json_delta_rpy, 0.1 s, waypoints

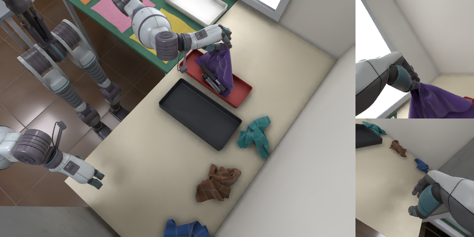R 458 -272 112, -1 0 -100, 100 8 -1, 39, tips 21 28 153, 30 88 155, 6 88 155. L 549 431 231, 37 61 -70, -35 -61 -71, 0, tips 20 -48 154, 31 -64 155, 6 -62 155. Base. Camera 784 -165 1047, -22 27 -94, 78 63 0

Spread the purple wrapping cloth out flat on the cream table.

{"right": {"position": {"x": -0.2, "y": 0.0, "z": -0.2}, "grip": 0.32, "thumb": {"thumb_x": 0.2, "thumb_y": 0.3, "thumb_z": 0.0}, "index": {"index_x": 0.0, "index_y": 0.1, "index_z": 0.0}, "middle": {"middle_x": 0.0, "middle_y": 0.1, "middle_z": 0.0}}, "left": {"position": {"x": -0.4, "y": -2.3, "z": 10.6}, "rotation": {"roll": 0.9, "pitch": -0.7, "yaw": -1.3}, "thumb": {"thumb_x": 2.9, "thumb_y": -21.7, "thumb_z": -7.3}, "index": {"index_x": -2.1, "index_y": 14.4, "index_z": -5.6}, "middle": {"middle_x": 1.0, "middle_y": 5.3, "middle_z": -2.6}}, "base": {"forward": 0.0, "left": 0.2, "turn_left": 0.0}}
